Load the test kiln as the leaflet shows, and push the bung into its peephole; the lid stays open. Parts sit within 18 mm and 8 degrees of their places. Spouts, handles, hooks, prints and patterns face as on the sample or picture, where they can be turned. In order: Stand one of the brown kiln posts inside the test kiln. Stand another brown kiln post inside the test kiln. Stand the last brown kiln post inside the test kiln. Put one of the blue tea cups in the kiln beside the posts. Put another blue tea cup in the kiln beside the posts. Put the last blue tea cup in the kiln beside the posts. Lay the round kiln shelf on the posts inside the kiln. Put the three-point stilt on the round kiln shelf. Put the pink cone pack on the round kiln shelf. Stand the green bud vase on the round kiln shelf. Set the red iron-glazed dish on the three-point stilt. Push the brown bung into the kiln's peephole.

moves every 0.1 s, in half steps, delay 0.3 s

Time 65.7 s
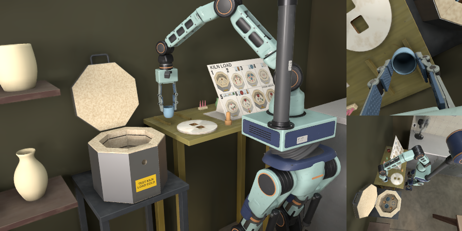C516 R490587605500600501406501466052e556478562

R454500409499472502500
R454500409499470502500
R452500408500472500500
R452500408500474500500
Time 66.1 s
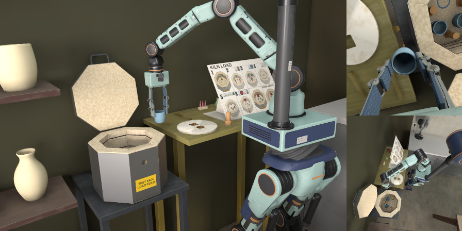C516 R480587585501600501415501447052e552479555

R454504409499474502500
R452504408499476502500
R454508412500482500500
R454512412500486500500
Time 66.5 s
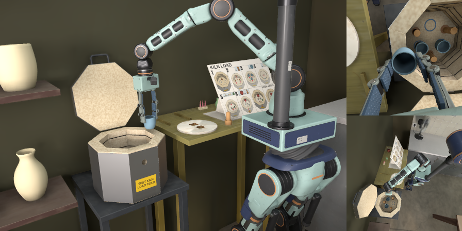C516 R470587565501600501429501430052e548482548

R459522421499490502500
R466528435
R481528460
R493524484
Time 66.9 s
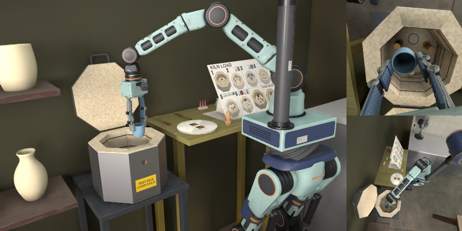C516 R459589545501600501439502421052e542488541

R498514496
hold
hold
hold
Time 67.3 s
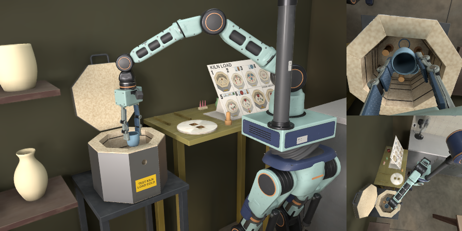C516 R456595538500600501439501421052e537493537

hold
R500510503
R500524503
R500544500
R500560500
